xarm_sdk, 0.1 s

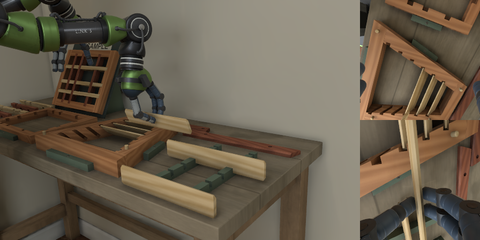R 342 -384 113, 41 -17 -90, 88 -20 44, 3, tips 0 -11 145, 12 9 147, -12 9 147. L 393 -70 247, 0 0 -100, 100 3 0, 126, tips 0 75 145, 12 -74 147, -12 -74 147. Base. Camera -451 -883 356, 85 45 -27, 45 -89 -5
right.set_servo_cartesian([342.2, -384.2, 112.8, 153.9, 3.9, 75.2])
right.set_gripper_position(23)
right.move_thumb(0.0, -11.2, 144.8)
right.move_index(11.5, 9.2, 146.8)
right.move_middle(-11.5, 9.3, 147.0)
left.set_servo_cartesian([393.1, -69.7, 246.7, 179.8, -0.1, 91.8])
left.set_gripper_position(850)
left.move_thumb(0.0, 75.2, 145.4)
left.move_index(11.5, -74.1, 146.5)
left.move_middle(-11.5, -74.1, 146.5)
base.move(0.0, 0.0, 0.0)

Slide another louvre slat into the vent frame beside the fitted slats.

right.set_servo_cartesian([356.9, -319.9, 109.8, 147.1, 3.2, 75.0])
right.set_gripper_position(0)
right.move_thumb(0.0, 3.5, 137.8)
right.move_index(11.5, -4.0, 141.1)
right.move_middle(-11.5, -4.3, 140.6)
left.set_servo_cartesian([393.3, -69.4, 246.7, 179.7, -0.1, 91.8])
base.move(-0.1, -0.2, 0.0)
